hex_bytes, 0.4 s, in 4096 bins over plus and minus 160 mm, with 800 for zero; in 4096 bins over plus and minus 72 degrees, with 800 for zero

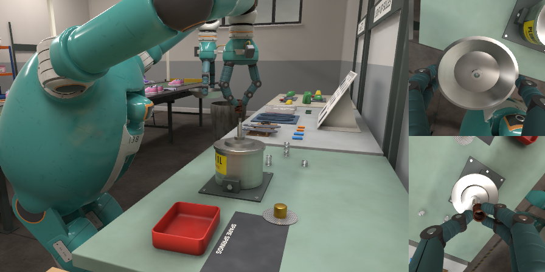R 89 100 788, 0 100 0, -98 0 -21, 10, tips 0 -13 145, 12 14 147, -12 14 146. L 9 94 1020, -2 100 0, -10 0 -99, 114, tips 0 66 146, 12 -65 148, -12 -65 147. Base. Camera 333, 0 24 97, 100 1 0

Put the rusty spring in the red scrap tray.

B3BA8E7C37FB7FBACBFFF80080080080080080080080080080080080080080080036C800800800800800800800800800800800800
